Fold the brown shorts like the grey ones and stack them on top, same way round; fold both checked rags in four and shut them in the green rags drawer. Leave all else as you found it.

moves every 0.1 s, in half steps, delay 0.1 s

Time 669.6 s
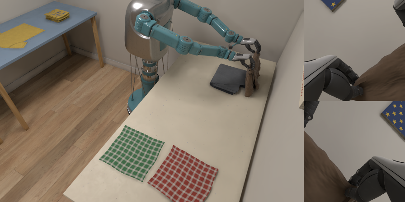C545 R669719540562568462559427464002t516533624i522550625m507550626e555685552 L692717582563568462442573535003t515465625i522447625m509448627e612686670

R470524517e484512477 L472524518
R470522517 L472524518
R470522517 L472524518
R470522517 L473526516
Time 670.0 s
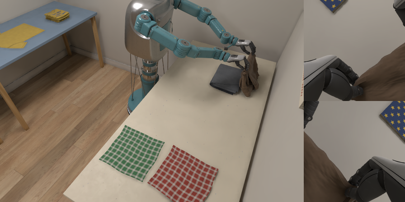C545 R662724544562569462559427464002t516533624i522550625m507550626e551688547 L686722585563568462442573535003t515465625i522447625m509448627e613690677

R471524515 L473524516
R471524515 L473526516
R473524516 L473526516
R472526518 L475528517
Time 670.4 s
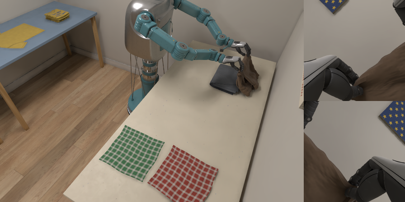C545 R656729547562569462559427464002t516533624i522550625m507550626e548691545 L680727589563568462442573535003t515465625i522447625m509448627e612694682

R473524516e491510496 L475526517e500510520
R471526515e492508494 L473526516
R471526515 L473526516
R473526516 L474528514
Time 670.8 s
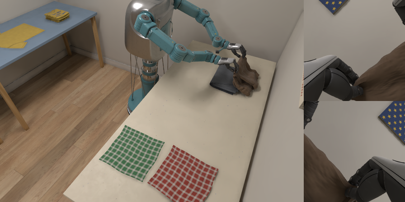C545 R651734550562569462559427464002t516533624i522550625m507550626e547693544 L675732592563568462442573535003t515465625i522447625m509448627e612696685

R473526516 L475528515
R473526516 L475526517
R474526514 L473528516
R473526516 L475526515
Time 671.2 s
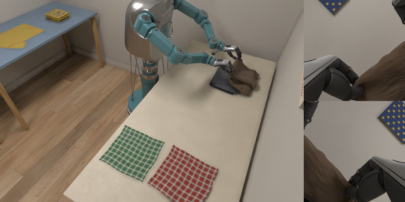C545 R644740554562569462559427464002t516533624i522550625m507550626e543698543 L669739595563568462442573535003t515465625i522447625m509448627e610700690

R473524516 L475528515
R473526516 L475526517
R473526516e492512503 L473528516e496510514
R473526516e494512504 L473526516
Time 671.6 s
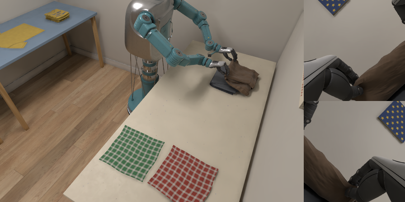C545 R639745557562569462559427464002t516533624i522550625m507550626e542700543 L664744598563568462442573535003t515465625i522447625m509448627e609703692

R473524516e492514503 L473526516
R471524515e490516502 L473526516
R470524517e490516502 L473524516
R470524517e491516505 L472524518
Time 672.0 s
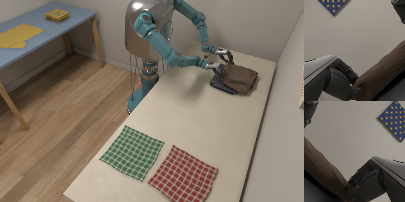C545 R633751561562569462559427464002t516533624i522550625m507550626e539704544 L658750602563568462442573535003t515465625i522447625m509448627e607706696

R470522517 L472524518
R470520517 L472522518
R475516515 L476518513
R482512509 L482514509
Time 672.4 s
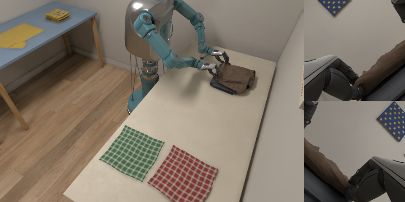C545 R627755564562569462558427464002t516533624i522550625m507550626e537707544 L653754605563568462442573535003t515465625i522447625m509448627e605708698

R491508505 L490506507
L497502503
hold
hold
hold
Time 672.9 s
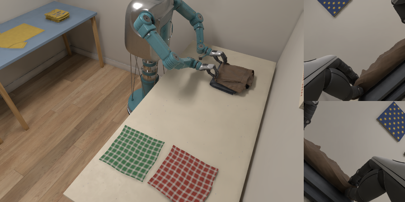C545 R626756565562569462559427464002t516533624i522550625m507550626e536708545 L651756606563568462442573535003t515465625i522447625m509448627e604710699

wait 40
R494502504 L496504505
R490506508 L490506507
R487508509 L488506508
R488506508 L490506507
R493504506 L494504504
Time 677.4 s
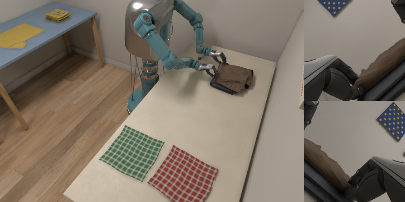C545 R624757566562568462558427464002t516533624i522550625m507550626e536709545 L649757607563568462442573535003t515465625i522447625m509448627e603710700

hold
hold
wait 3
Rt503529488i497481491m498492495 Lt504471487i498517492m496511494
Rt501513495i499497497m498503498 Lt502487495i499501498m496500497
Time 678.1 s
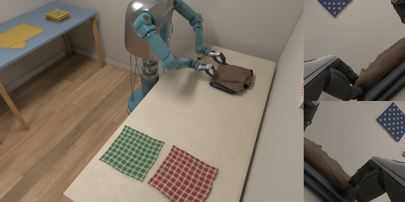C545 R623758567562569462558427464002t516533624i522550626m507550626e536709545 L649757607563568462442573535003t514465625i521447626m508448627e603711700

Rt500494499i499515501m498519501 Lt501507499i500487500m497486499
Rt499487500i499522500m498522500 Lt501515500i501483500m499482499
Rt499484501i499521499m498520500 Lt501518501i501482500m499482499
Rt500489501i500513499m499509499 Li501489500
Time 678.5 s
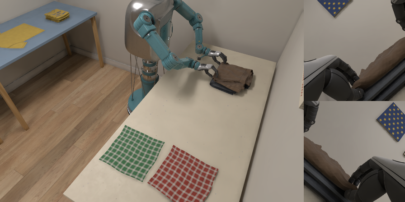C545 R623758567562569462559427464032t515524624i521569626m504571625e535709545 L649757607563568462442573535030t515476624i520430626m505431625e603711700

Rt500497501i500504500m500502500 L500500500t500505500i501496500m499496500
Lt500503500
Rt500501500 Li500501500
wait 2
Lt500501500
hold
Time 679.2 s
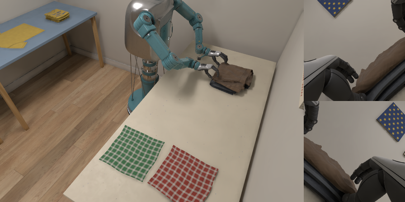C545 R623758567562569462559427464037t515521625i521573626m504573625e535709545 L649757607563568462442573535039t515480624i521427625m504427625e603711700

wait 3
R495500502 L494500504
R489498506 L488498508502500501500
R482496511e500498496 L483496512501500503500t499500500
R478496514501502503500 L479496512501500503500t500499500
R475494515 L476496513
